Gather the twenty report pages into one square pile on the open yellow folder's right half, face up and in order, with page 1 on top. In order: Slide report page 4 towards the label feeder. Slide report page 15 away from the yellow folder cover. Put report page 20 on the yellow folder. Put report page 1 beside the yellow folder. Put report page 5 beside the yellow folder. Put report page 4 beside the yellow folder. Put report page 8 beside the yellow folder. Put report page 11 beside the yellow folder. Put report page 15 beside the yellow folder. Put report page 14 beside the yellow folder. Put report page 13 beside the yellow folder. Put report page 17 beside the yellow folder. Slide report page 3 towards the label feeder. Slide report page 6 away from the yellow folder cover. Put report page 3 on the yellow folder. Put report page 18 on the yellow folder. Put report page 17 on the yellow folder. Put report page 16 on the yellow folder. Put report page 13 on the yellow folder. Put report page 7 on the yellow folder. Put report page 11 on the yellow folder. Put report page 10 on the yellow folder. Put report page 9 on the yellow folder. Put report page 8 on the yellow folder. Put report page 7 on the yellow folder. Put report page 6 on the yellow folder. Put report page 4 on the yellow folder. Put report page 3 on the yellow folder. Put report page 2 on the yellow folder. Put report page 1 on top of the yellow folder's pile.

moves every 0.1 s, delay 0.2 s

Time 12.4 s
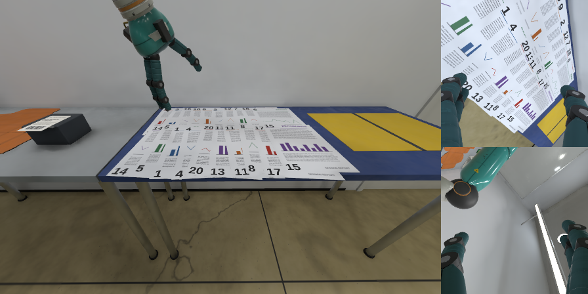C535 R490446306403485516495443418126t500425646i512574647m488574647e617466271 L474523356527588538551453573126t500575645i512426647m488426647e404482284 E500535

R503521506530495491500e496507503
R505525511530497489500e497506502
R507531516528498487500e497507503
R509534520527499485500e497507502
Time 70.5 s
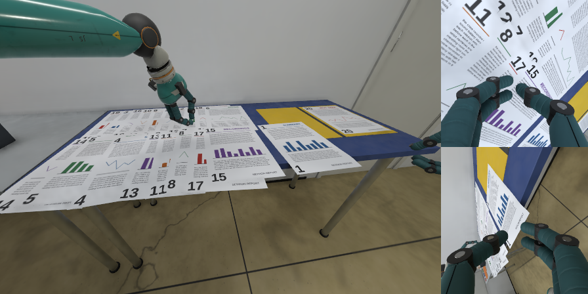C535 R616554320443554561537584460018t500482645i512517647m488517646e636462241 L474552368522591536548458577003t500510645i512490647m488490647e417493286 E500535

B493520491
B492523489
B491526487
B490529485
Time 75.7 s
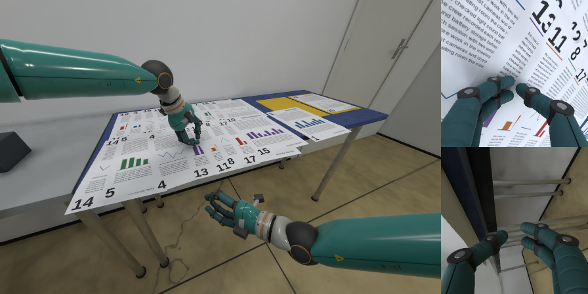C535 R491596319419525553521597486018t500482645i512517647m488517646e588528261 L477571366523591536549458576001t500510645i512492646m488492646e423502285 E500535

R489479523 Li500497502m500497502
R497462509
R501455502e533490498 Li500496502m500496502
R500457499e528495493 Lm500496502
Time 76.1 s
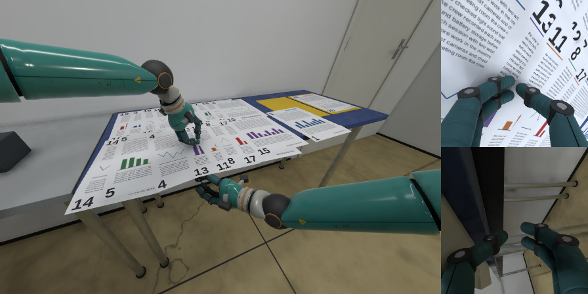C535 R484589331420526554522597486018t500482645i512517647m488517646e577525269 L477571366523591536549458576001t500510645i512492646m488492646e423502285 E500535

R496471498e515501492 Li500496502
R492487495 Li500495502m500495502
R487496492
R483500490
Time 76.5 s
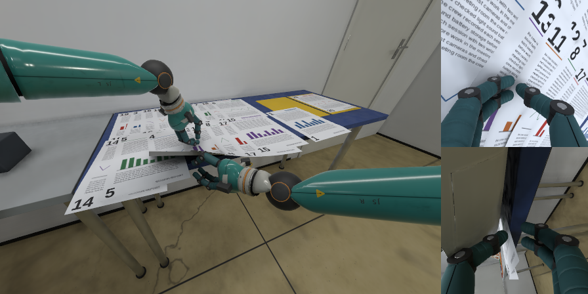C535 R483574330420526553522596485018t500482645i512517647m488517646e588523266 L477571366523591536549458576001t500510645i512492646m488492646e423502285 E500535

R483501491 Li500495502m500495502
R486501493 Li500494502m500494502
R492501496
hold
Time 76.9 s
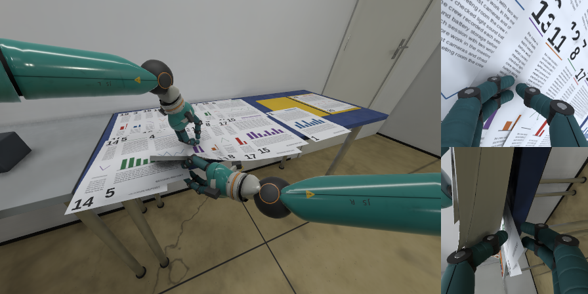C535 R476574326420526553521597486018t500482645i512517647m488517646e585525266 L477571366523591536549458576002t500510645i512492646m488492646e423502285 E500535

hold
Lm500494502
hold
Li500494502
Rt500504500i500494500m500495500 L497500499
L494493498
Rt500504500i500494500m500495500 L482488495499499500500i500495501
R500499500t500504500i500494499m500495500 L466486490500497499500i500500499m500501500
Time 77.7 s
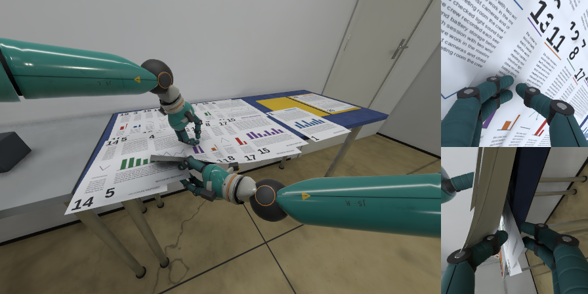C535 R475574325419526553521597486016t500483645i512516647m488516647e583525266 L477570366523591536549458576003t500510645i512490647m488490647e423502285 E500535

Rt500504500i500494499m500495500 L454488486500495499500i500504499m500504499
Rt500504500i500495500m500495500 L450491485500495500500i500504499
Rt500504500i500495500m500495500 L451493486499495500500m500503499
Rt500504500i500496500m500495500 L451495486499495500500
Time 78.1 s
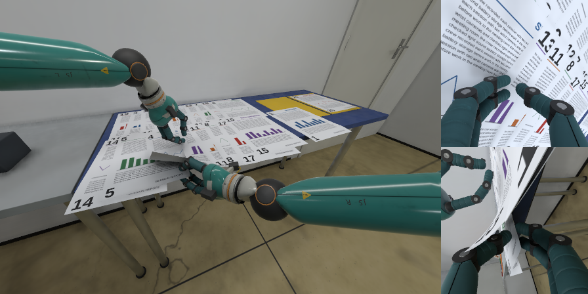C535 R475574325419526553521597486004t500488645i512508646m488510647e584525266 L464565362522590537545457578006t500510645i512487647m488487648e408500280 E500535

Rt500505500i500495500m500495500 L451498486500495500500
Rt500506500i500495500m500494500 L452502486500494500500i500501500
Rt500502499i500498499m500498499 L452505486499495500500
Rt500506498i500495498m500494498 L452508487499495500500
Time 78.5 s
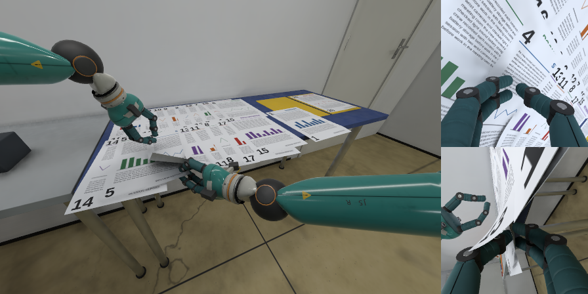C535 R475574325419526553521597486000t500490646i512505647m488506647e584525266 L441563356518590539539457582004t500510645i512490647m488490647e392497271 E500535

Rt500507497i500494497 L451510487500495500500
L451512486500495500500
L461513489500496500500
L478515494500498500500
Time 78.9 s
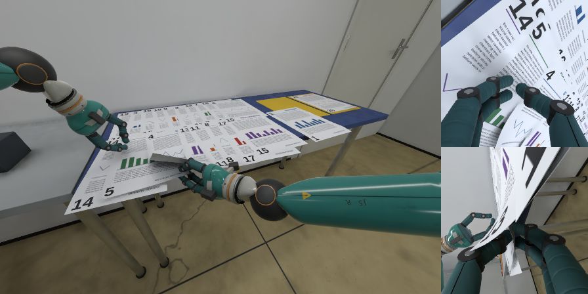C535 R475574325419526553521597486000t500490647i512505648m488505648e584525266 L420566349515591539532458585003t500510645i512490647m488490647e381495260 E500535

L490513502500499500500
L493507513500498500500
L492504519
L492503521499498501500i500497501
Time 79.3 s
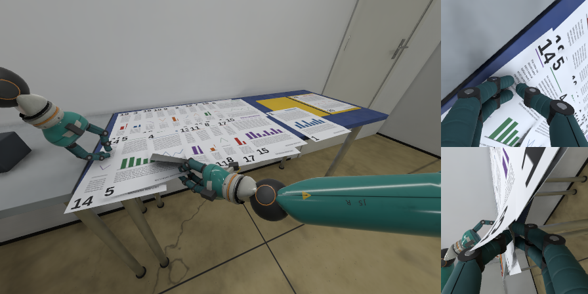C535 R475574325419526553521597486000t500490647i512505648m488505648e584525266 L408571347514590540529457586002t500510645i512492646m488492646e378495256 E500535

L492503522500498501500i500496501m500497501
L492503522500498500500
L495499517500498500500i500495501m500496501
L502492508i500494502
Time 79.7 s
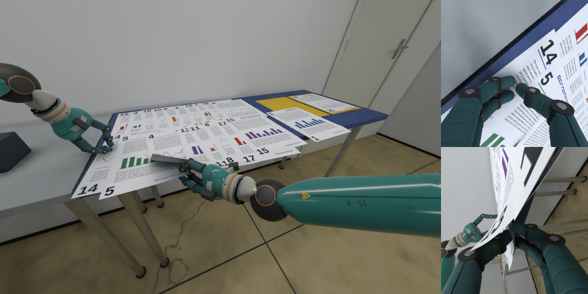C535 R475574325420526553521597486000t500490647i512505648m488505648e584525266 L404571356513591541527458587000t500510645i512493646m488493646e383497262 E500535

L516487504500501501500m500497501
L532486503500503500500i500500501m500500501
L544490503500505500500i500502500m500501500
L546491503500506500500
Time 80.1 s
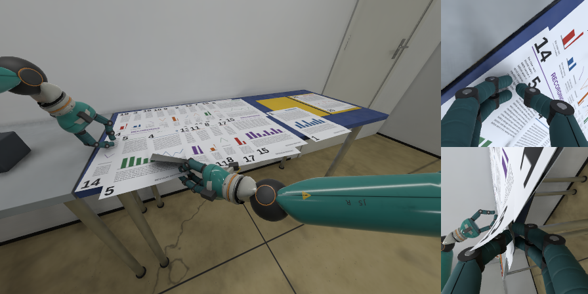C535 R475574325420526553521597486000t500490647i512505648m488505648e584525266 L406568360512591541526458587005t500510645i512488647m488489647e386496265 E500535

L546491504500505500500
L545494503500505500500
L545497503500506500500
L545498503500506500500
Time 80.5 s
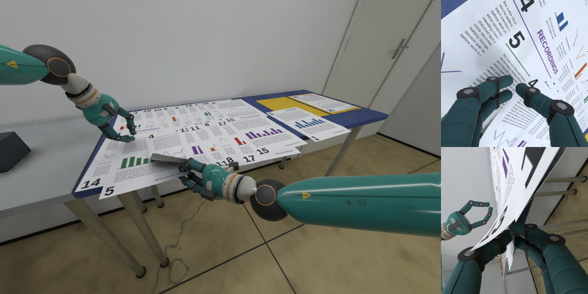C535 R475574325419526553521597486000t500490647i512505648m488505648e584525266 L426564362515591540532458585003t500510645i512490647m488490647e391496270 E500535

L546500503500505500500
L545503504500505500500
L545505504500505500500
L545508503500505500500
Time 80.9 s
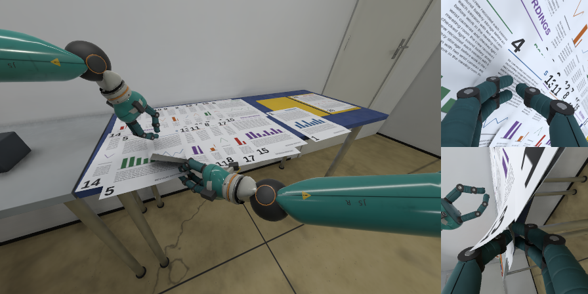C535 R475574325420526553521597486000t500490647i512505648m488505648e584525266 L446563363518591538539458582003t500510645i512490647m488490647e400497277 E500535

L545509503500506500500
L545510503500506500500
L536511503500504500500
L521514502
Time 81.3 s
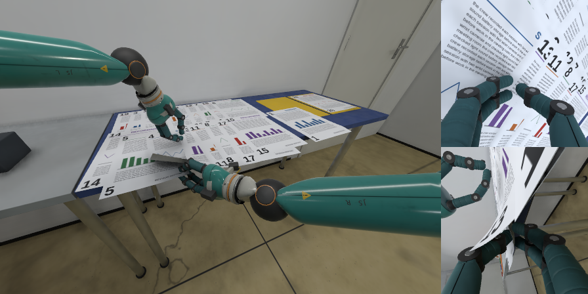C535 R475574325420526553521597486000t500490647i512505648m488505648e584525266 L466566365521591536546458578003t500510645i512490647m488490647e413500282 E500535

L509511501
L503506500
Li500499500
hold
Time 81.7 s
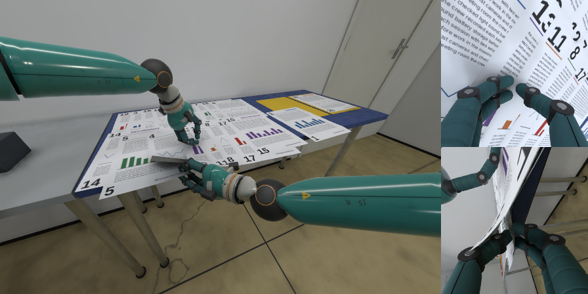C535 R475574325419526553521597486000t500490647i512505648m488505648e584525266 L477571366523591535549458576002t500510645i512491646m488491646e423502285 E500535

hold
R505498489 Li500497501m500497501
R509495477 Li500496502m500497502
R511495472 Lm500496502
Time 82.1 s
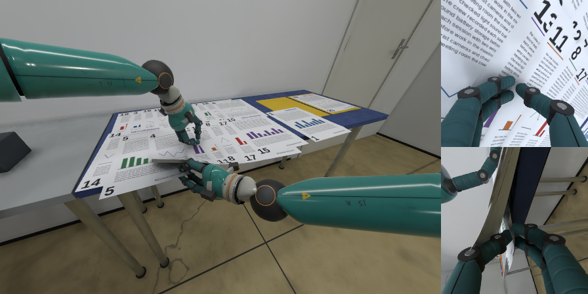C535 R475574324419526553521597486000t500490647i512505648m488505648e584525266 L477571366523591535549458576001t500510645i512493645m488493645e423502285 E500535

R510495474 L499501500
R506498484 L497495500i500495502m500496502
R501501496 L493489502500499500500m500496502
R499506500 L482487506501493499500i500498501m500498501
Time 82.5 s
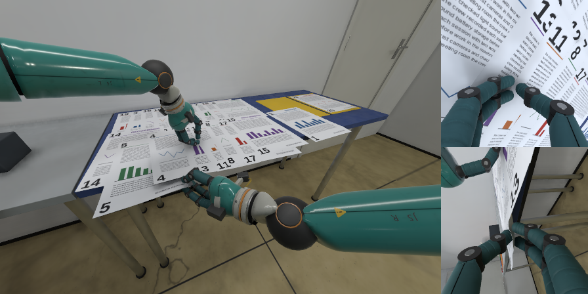C535 R480572313420526553521597485000t500491647i512505648m488505648e591523264 L477571366523591535549458576002t500510645i512492646m488492646e423502285 E500535

R499511500 L473488509501487499500i500501499m500501499
R500513500 L468491510501484500500i500502499
R500512500 L468493511501484500500i500502499
L468497511501483500500
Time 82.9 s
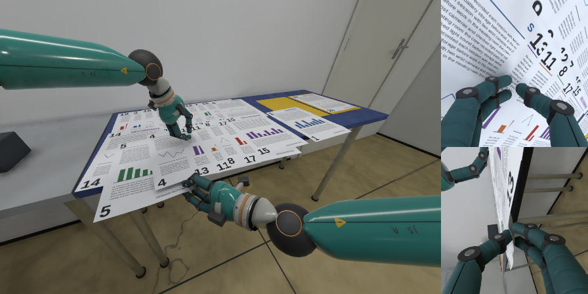C535 R480575313419526553521597486000t500490647i512505648m488505648e591525262 L468566369518590539538457582004t500510645i512489647m488489647e418500284 E500535

R500503500 L468500511501483500500
L468503511501484499500
L468506511501484499500
L468509511502484500500
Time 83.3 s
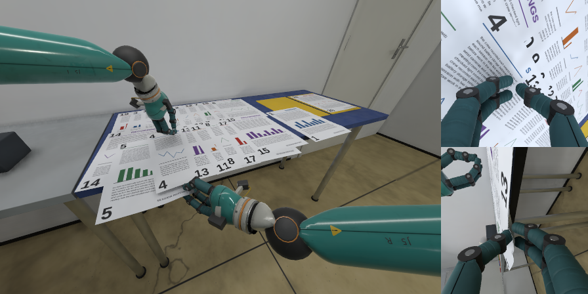C535 R480578313419526553521597486000t500490647i512505648m488505648e590528260 L454564374508589544516455588003t500510645i512490647m488490647e414498283 E500535

L470511510502485500500
L480514506501491500500
L492514503500497500500
L498509501
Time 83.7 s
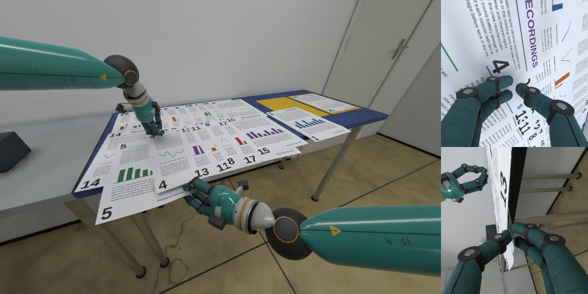C535 R480578313419526553521597486000t500490647i512505648m488505648e590528260 L440568378498588547496453588003t500510645i512490647m488490647e414499283 E500535

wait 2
R500500500
Li500497502m500498501
L498496498
L496489494m500497502
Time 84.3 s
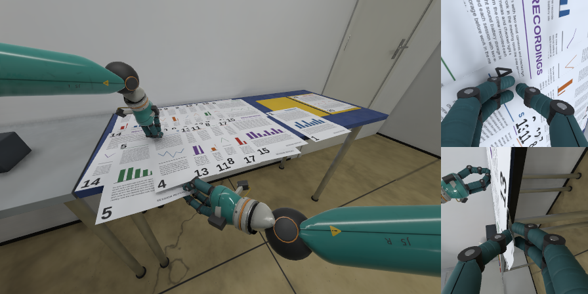C535 R480578313419526553521597486000t500490647i512505648m488505648e590528260 L439571379498588547495453588001t500510645i512492645m488492646e416500283 E500535

L488485482499502500500m500499501
L481486470499505500500i500500499
L477490464499506500500m500501499
L477492463498506500500
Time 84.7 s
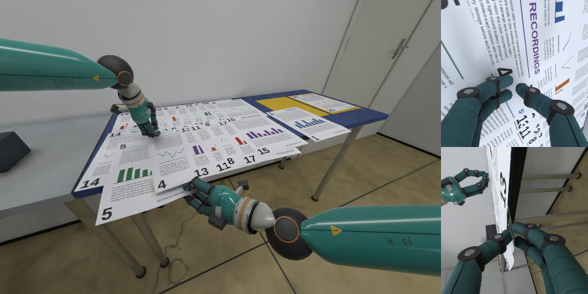C535 R480578313419526553521597486000t500490647i512505648m488505648e590528260 L437567375498588547496453588004t500510645i512490647m488489647e408499281 E500535

L477496463498506500500
L477500464498506500500
L477504464498505500500
L477507464498505500500
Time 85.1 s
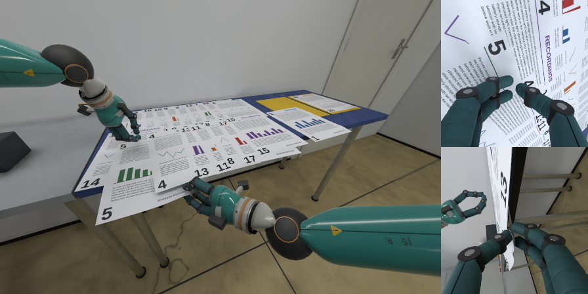C535 R480578313419526553521597486000t500490647i512505648m488505648e590528260 L426563359502589545504455589003t500510645i512490646m488491646e389496269 E500535

L478511464498506500500
L479513467498505499500
L486514478499503499500
L494514489
